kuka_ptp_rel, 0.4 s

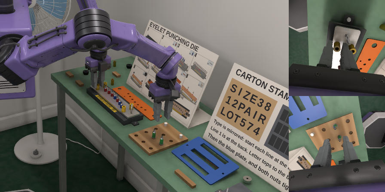R joints 133 32 27 94 -31 -68 -52, 540 -261 127, 0 0 -100, -98 -18 0, 30. L joints 143 -1 22 123 -22 -29 -18, 391 125 58, 0 0 -100, 94 34 0, 22. Torso joints 707. Base. Camera 80 -1436 902, 28 83 -49, 96 -27 8

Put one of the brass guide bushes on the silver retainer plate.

R: PTP_REL {A1 -0.30, A2 -0.22, A3 0.11, A4 -0.32, A5 0.10, A6 -0.04, A7 -0.02}
L: PTP_REL {A1 7.06, A2 9.71, A3 -1.75, A4 -0.02, A5 1.84, A6 -11.79, A7 -2.29}
